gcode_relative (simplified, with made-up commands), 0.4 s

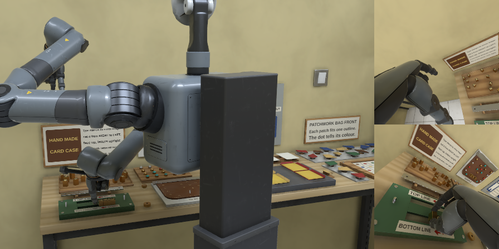R 410 151 52, 16 -5 -99, 76 -63 16, 4, tips 16 32 123, 25 61 125, 6 45 64, -14 43 56. L 570 207 414, 0 0 -100, -100 0 0, 71, tips 17 13 122, 29 -105 124, 6 -44 75, -13 -40 67. Base. Camera -787 705 578, 77 -61 -21, -62 -78 0

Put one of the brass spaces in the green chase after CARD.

T1 G91 G1 X-2.4 Y-1.6 Z-2.7 A-0.1 B-0.7 C-1.5 S0.0
T2 G91 G1 X0.0 Y0.0 Z0.0 A0.0 B0.0 C0.0 S70.6
